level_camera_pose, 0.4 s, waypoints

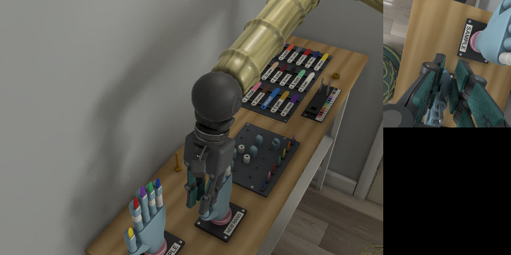R 1 643 498, -13 97 -18, -82 0 57, 17. Camera 791, -2 67 74, 100 3 0
R500661374487597482418500557017

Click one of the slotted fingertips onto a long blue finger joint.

R501662375488598482418500557000
